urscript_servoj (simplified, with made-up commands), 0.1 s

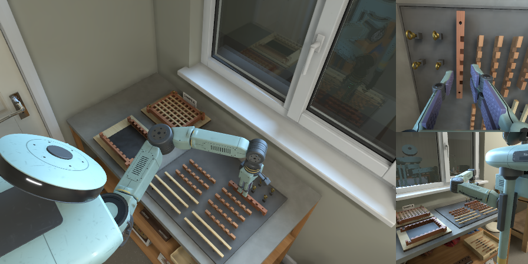R joints -36 101 84 90 79 97 26, 765 -91 88, -1 1 -100, -99 -16 1, 32. Torso joints 618. Base. Camera 141 -542 1250, 41 52 -75, 81 -58 4
servoj([-0.6287, 1.7613, 1.4618, 1.5625, 1.3781, 1.6869, 0.4558])
rq_move(186)
set_torso([0.618])
set_base([0.000, 0.000, 0.0000])

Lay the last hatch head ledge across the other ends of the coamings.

servoj([-0.6033, 1.7451, 1.4761, 1.5479, 1.3993, 1.6626, 0.4651])
